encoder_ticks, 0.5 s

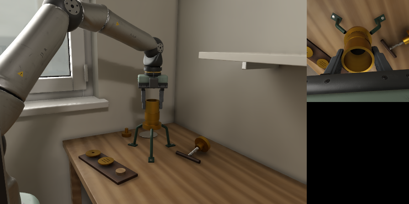R joints 49 39 -24 74 16 71 130, 307 -546 187, 0 0 -100, -40 -91 0, 56. Torso joints 531. Base. Camera -499 -80 411, 84 -49 -22, -50 -86 2
2610,2490,1772,2888,2227,2853,3524,56,531,0,0,2048

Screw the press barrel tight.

2638,2482,1820,2889,2195,2847,3306,68,531,0,0,2048
